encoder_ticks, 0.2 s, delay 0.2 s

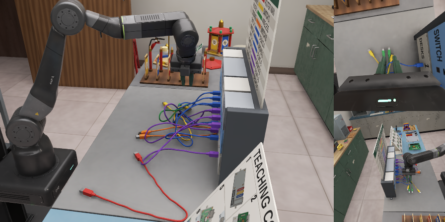R joints -19 35 53 21 83 -68, 623 215 130, 3 39 -92, 100 -6 0, 18. Torso joints 253. Base. Camera 699 -855 591, -13 87 -48, 99 14 0
1832,2444,2649,2291,2998,1271,18,253,0,0,2048

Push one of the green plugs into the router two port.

1786,2475,2702,2272,2898,1321,18,253,0,0,2048
